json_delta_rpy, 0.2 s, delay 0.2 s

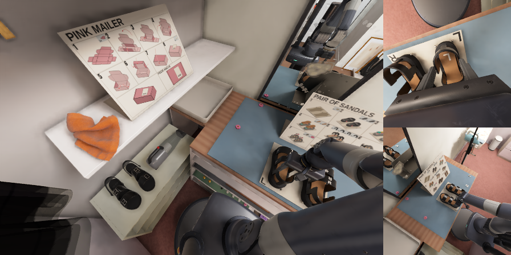R 395 -61 123, 1 0 -100, 1 100 0, 61. Base. Camera 1 196 707, 49 34 -81, 58 -82 0

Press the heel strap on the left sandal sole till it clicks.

{"arm": {"position": {"x": 0.1, "y": 0.1, "z": -5.0}, "grip": 0.50}}
